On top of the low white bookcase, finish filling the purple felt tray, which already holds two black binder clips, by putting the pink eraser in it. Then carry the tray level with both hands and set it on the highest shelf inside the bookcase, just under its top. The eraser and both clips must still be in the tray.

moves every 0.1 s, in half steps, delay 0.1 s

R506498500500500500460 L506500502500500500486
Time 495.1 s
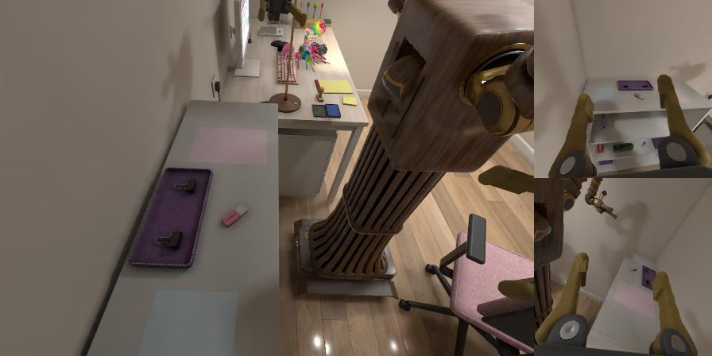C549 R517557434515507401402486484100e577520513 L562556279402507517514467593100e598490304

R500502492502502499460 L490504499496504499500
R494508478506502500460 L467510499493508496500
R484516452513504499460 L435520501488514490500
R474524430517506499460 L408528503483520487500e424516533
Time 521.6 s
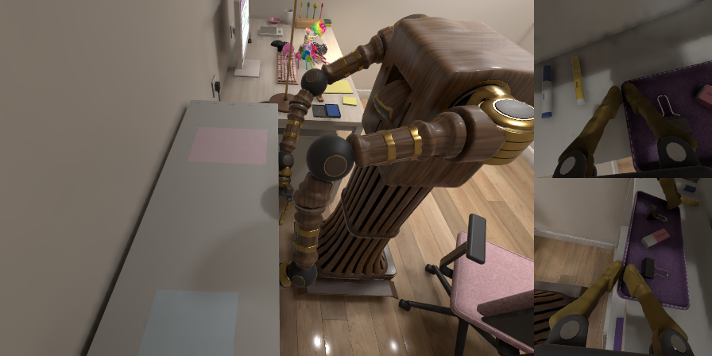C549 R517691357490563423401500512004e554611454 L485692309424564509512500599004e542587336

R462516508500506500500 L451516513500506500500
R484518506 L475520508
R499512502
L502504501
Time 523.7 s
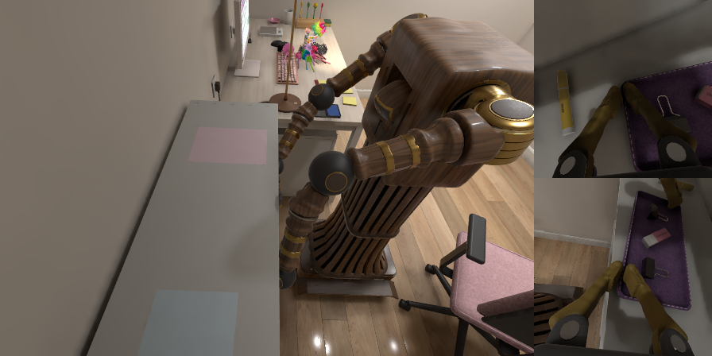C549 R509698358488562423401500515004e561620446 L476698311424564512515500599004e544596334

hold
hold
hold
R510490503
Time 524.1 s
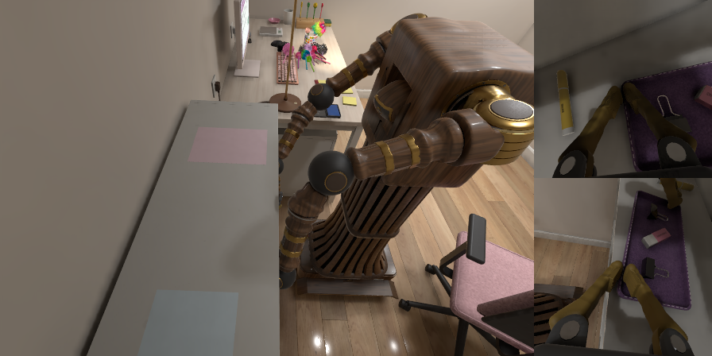C549 R509698358488563423401500515004e561620447 L476698311424564512515500599004e544596334

hold
R510490503502500501515 L506496502500500500515
hold
hold
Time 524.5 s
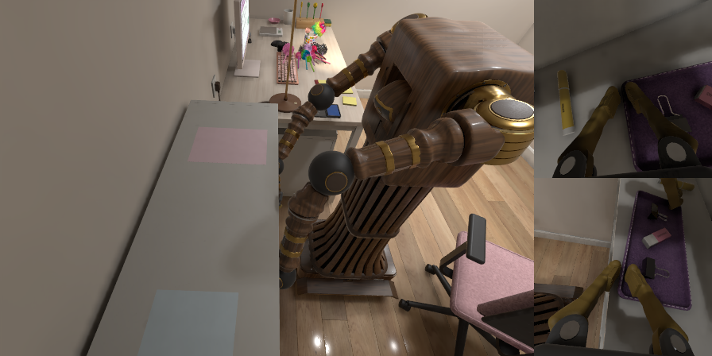C549 R509698358488563423401500515017e561620447 L476698311424564511515500599018e544596333

R507490504
R507488504 L505496504
R508478502 L508476502
R510464501 L514454502
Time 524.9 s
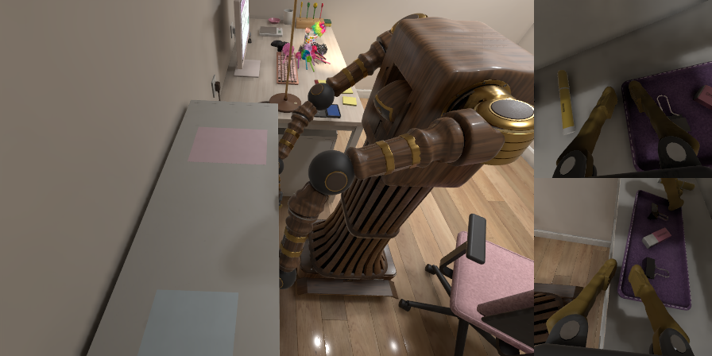C549 R509698358488563423401500515021e561620447 L476697311424564511515500599021e544595334

R518444501 L544440500
R534432499499500502500 L577438499e489446516
R551426496 L605444496
R566432494 L617448498
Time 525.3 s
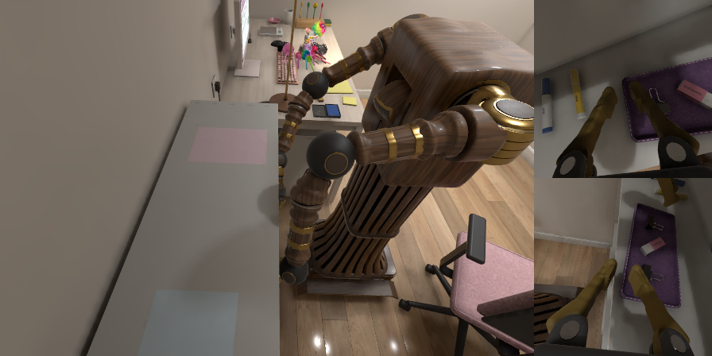C549 R512689358488563423401500515021e556613453 L484687311424564511515500599021e542585336

R568440494 L619454496
R566448496 L615456497e499478504
R553456496 L597464496e499486502
R541466495 L573472498
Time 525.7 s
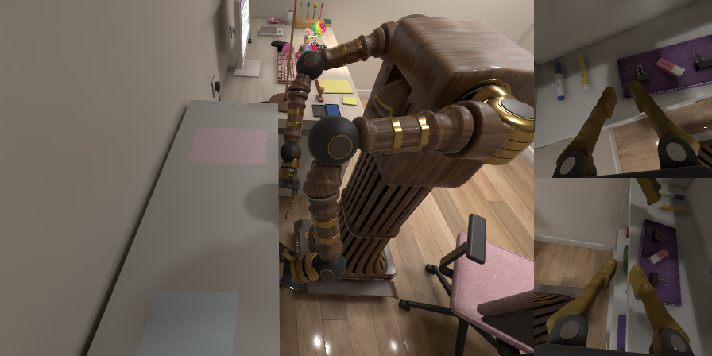C549 R523679358487563423401499516021e549596455 L505679310424564511515500599021e541576336

R526480497 L546486498
hold
hold
hold
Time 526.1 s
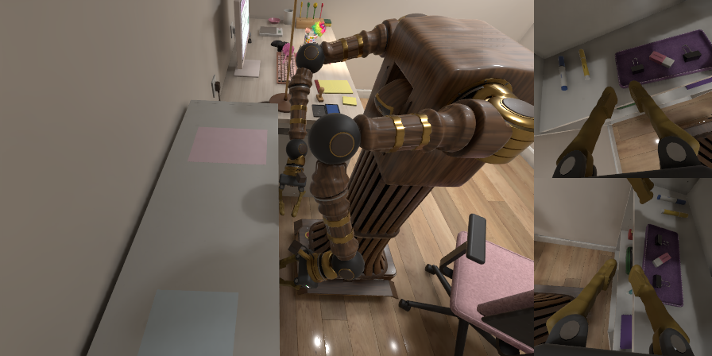C549 R526677357488563423401499515021e548590454 L512676310424564511515500599021e541575336

hold
hold
R505496497500500500500
hold
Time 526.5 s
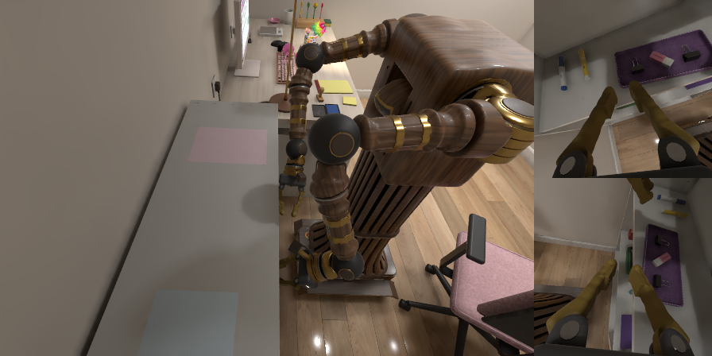C549 R526677357488563423401499515021e548590454 L512676310424564512515500599021e541575336

L504500499
hold
hold
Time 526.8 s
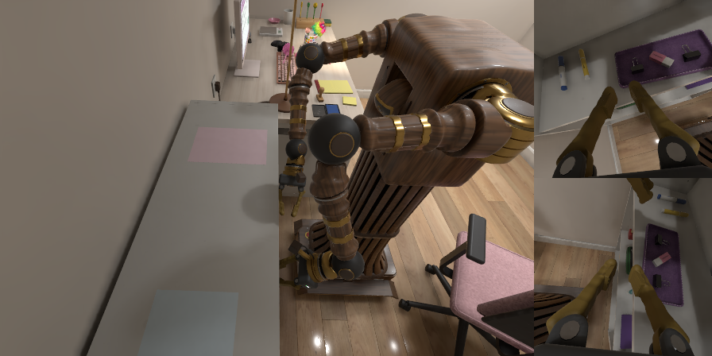C549 R526677357488563423401500515021e548590454 L512677310424564512515500599021e541575336

hold
hold
hold
hold
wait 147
done
